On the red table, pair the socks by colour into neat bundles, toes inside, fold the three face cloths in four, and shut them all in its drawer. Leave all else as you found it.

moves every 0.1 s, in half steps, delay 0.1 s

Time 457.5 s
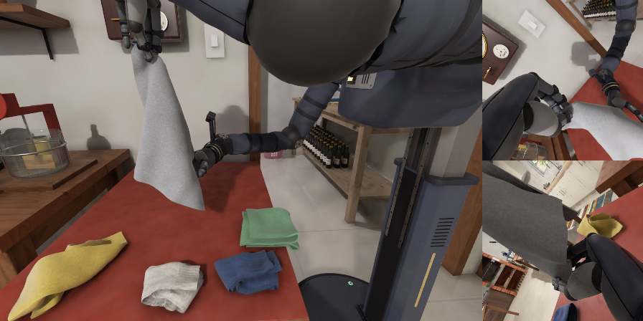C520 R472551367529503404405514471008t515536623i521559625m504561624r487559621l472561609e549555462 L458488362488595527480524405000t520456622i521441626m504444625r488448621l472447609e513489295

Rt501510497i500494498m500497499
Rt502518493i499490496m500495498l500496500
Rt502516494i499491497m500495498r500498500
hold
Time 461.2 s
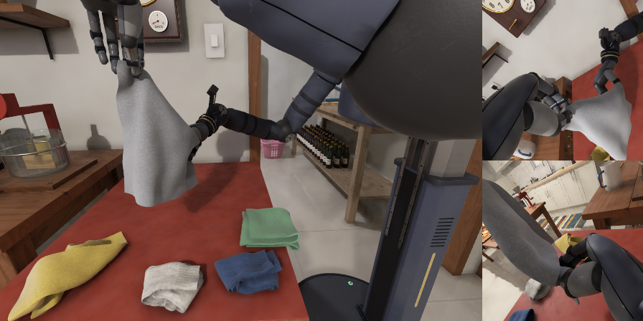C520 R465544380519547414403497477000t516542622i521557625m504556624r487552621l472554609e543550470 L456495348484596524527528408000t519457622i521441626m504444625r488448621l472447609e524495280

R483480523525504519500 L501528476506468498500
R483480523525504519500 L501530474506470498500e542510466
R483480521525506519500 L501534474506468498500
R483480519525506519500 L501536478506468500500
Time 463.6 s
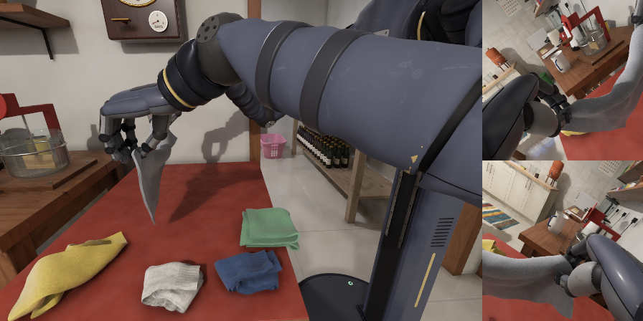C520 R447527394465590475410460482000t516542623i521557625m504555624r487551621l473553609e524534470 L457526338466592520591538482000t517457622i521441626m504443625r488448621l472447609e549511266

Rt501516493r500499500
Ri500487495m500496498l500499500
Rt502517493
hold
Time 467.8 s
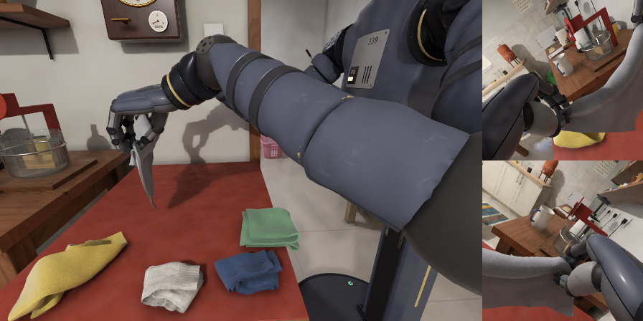C520 R428527411461590482411458481000t517542623i522556626m504554624r487551621l473552609e524536465 L449527354461591517591540495000t517457622i521441626m504443625r488448621l472447609e534520281

R454514541498486504500 L487514553500484500500
R458518538498484504500t501517493 L489518553500484500500
R472522536498486504500 L493522546500488502500
R488526529498490506500r500499500 L500526538500492502500
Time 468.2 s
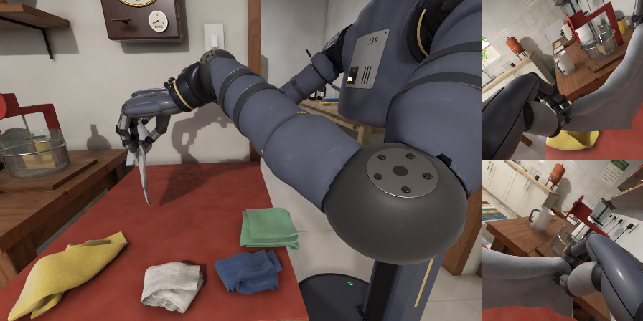C520 R420531419461589477415455472000t517542623i522556626m504554624r487551621l473552609e523533471 L447531365459590513591541504000t517457622i521441626m504443625r488448621l472447609e528525293

R505536524496494508500 L514536527498494504500
R517544519496496508500 L523544521498496506500e513526511
R525548513496498508500 L531546514500498506500e522526501
R528546506496498508500 L532542508e526524495
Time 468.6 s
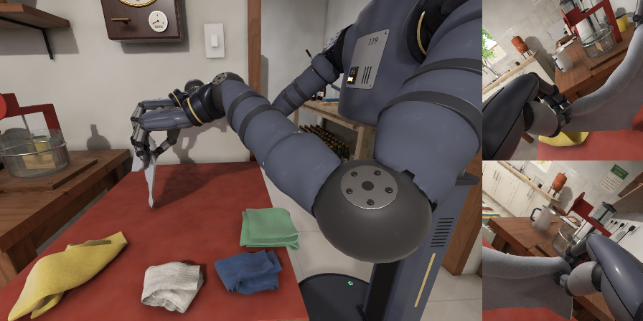C520 R422540423457586473419450470000t517542623i522556626m504554624r487550621l473552609e530538475 L451540370456589511590544507000t517457622i521441626m504443625r488448621l472447609e530530296

R534542504498500506500 L534542506500500504500e528524494
R538542504498500506500 L536542504
R538540504498500506500 L538542504500500502500
R540542504498500506500 L538542502500500502500
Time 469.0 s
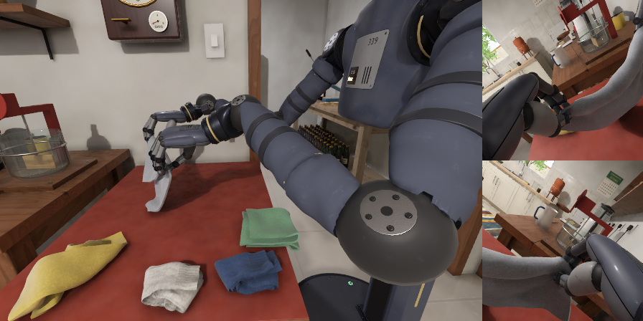C520 R430549424453584472421446471000t517542623i522556626m504554624r487550621l473552609e540545478 L458549371454588511589546507000t517457622i521441626m504443625r488448621l472447609e537536295

R538542502498500504500 L538542502498500504500
R536544500498500504500 L536542500
R534542500498500504500 L534542500500500504500
R534544502498500504500 L534542502e530516492
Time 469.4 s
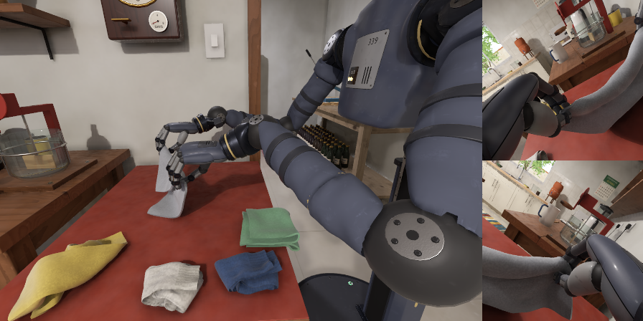C520 R437558424450581471423443472000t517542623i522556626m504554624r487550621l473552609e550550479 L466557371452587511587548507000t517457622i521441626m504443625r488448621l472447609e544540294

R536542502498500504500 L536544502500500502500e528514492
R536542502 L536542500500500502500e530514494
R536542500498500502500 L536542502500500502500e532514496
R536542500498498504500 L536540502
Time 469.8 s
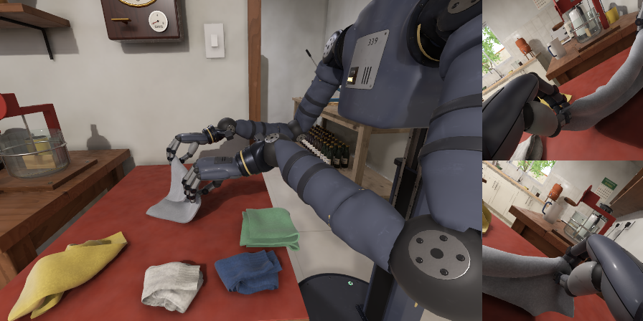C520 R445566425448580470425440472000t517542623i522557626m504554624r487550621l473552609e559553480 L473566371450586511587549507000t517457622i521441626m504443625r488448621l472447609e550543292

R538542500 L538540500
R538540502498500502500 L538540500
R540536502 L540536502
R542532502 L542532502
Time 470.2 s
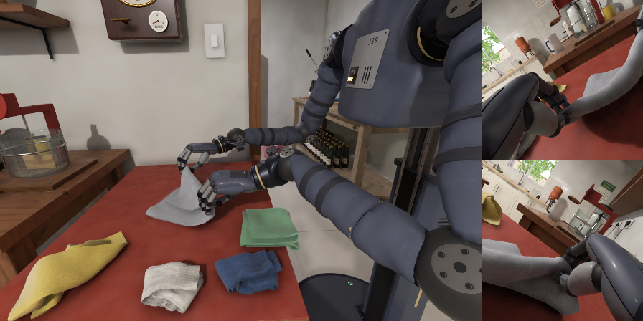C520 R453575425446578469426439473000t517542623i522557626m504554624r487550621l473552609e568555481 L482575371450586511587549507000t517457622i521441626m504443625r488448621l472447609e557546292

R542526502 L542524502
R538520500 L538520500e520504495
R528512500 L528512500
R516506501 L516506501
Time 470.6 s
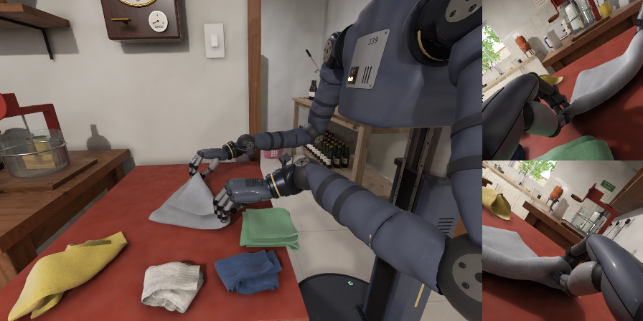C520 R461579425446578469426439473000t517542623i522557626m504554624r487550621l473552609e576556481 L489579371450586511586550507000t517457622i521441626m504443625r488448621l472447609e562547291

R506502502 L508504502
R502502500
hold
hold
R500498498t500515494i499488496m500497499r500501500l500501500 L498498500t500488496i499512496m500506498r500499500l500499500
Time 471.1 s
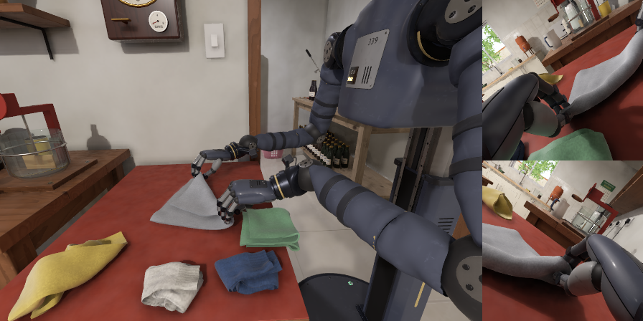C520 R462579425446578469426439473000t517542623i522557626m504554624r487550621l473552609e577556481 L490580371450586511587549507000t517457622i521441626m504443625r488448621l472447609e563548291

R498496498t499506498i499494498m500501500r500505501l499504500 L494496500t499497499i500506498m500502499r500495500l500495500
R494496498t498491501i499505499m500508501r500511500l499511500 L494496498t498510502i500497500m500495500r500489500l500491500
R494496498t498492501i499502499m500505500r500509500l500505500 L494498498t498510502i500498499m501497499r500492500l500493500
R496496498t499482501i500511499m500513500r500512500l500512500 L496498500t498519502i500489500m501489500r500491500l500491500
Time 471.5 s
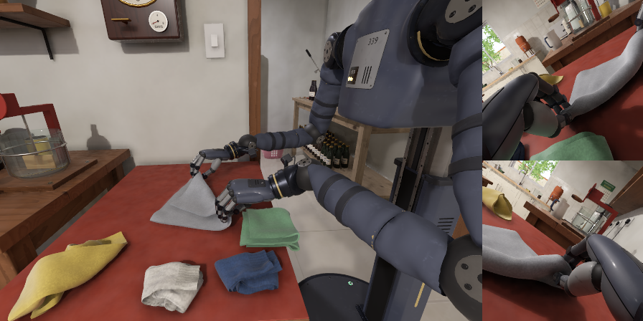C520 R461579424446579469426439473007t515537624i521559625m504559625r487558621l472560609e576556481 L489579371450586511587549507009t516464623i521440625m504439625r488440621l472439609e562548291

R496496498t500493501i500504500m500504500r500505500l501505500 L496496500t499508501i500496500m500497500r500497500l500495500
R496496498t500489500i500510500m500510500r500510500l500511500 L494496498t500511500i500490500m500490500r500490500l500491500
R496496498t500497500i500503500m500503500r500505500l500506500 L494496498t500502500i500498500m500498500r500495500l501495500
R496496498t500492500i500509500m500509500r500510500l500510500 Lt500507500i500492500m500492500r500490500l501490500
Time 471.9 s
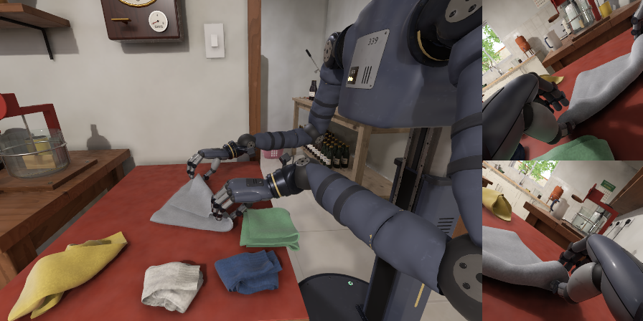C520 R460578424446579469426439473028t515525624i521568625m504569625r487568622l472570609e575556480 L488578371450586511587549507030t515476624i521431625m504431625r487431621l472430610e561547291

Rt500494500 L496498500r500494500
R498498500
hold
R500500500
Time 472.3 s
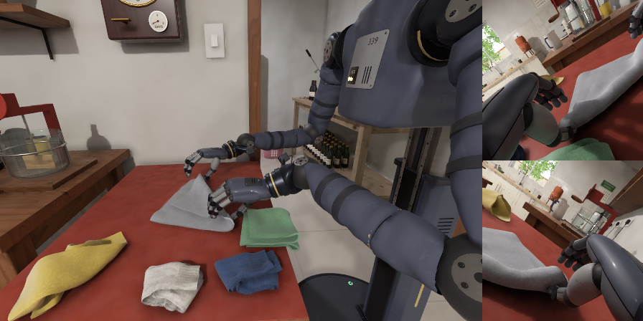C520 R459578424446579469426439473040t515519624i521574625m504575625r487575622l472576609e575556480 L488578371450586511587549507040t515480624i521426626m504426625r487425621l473423610e561547291

hold
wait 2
R500498506 L506496496498500500500
R503494514502502498500t500499500i500501500r500501500l500501500 L510490491498500498500t500501500m500499500r500499500l500499500
R503488526504504494500 L515482485498500496500
